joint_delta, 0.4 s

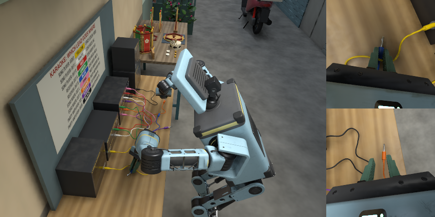R joints 137 76 -112 124 61 -108 134, 418 -488 856, 3 -61 -79, -100 -4 -1, 31. L joints 131 20 -115 107 68 -97 145, 524 173 798, 33 52 -79, 84 -54 0, 13. Torso joints 321. Base. Camera 311 1086 1934, 5 -80 -60, -99 -10 4

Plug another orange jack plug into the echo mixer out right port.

R464518484484455540492500 L500500500500500500500488 B500500500
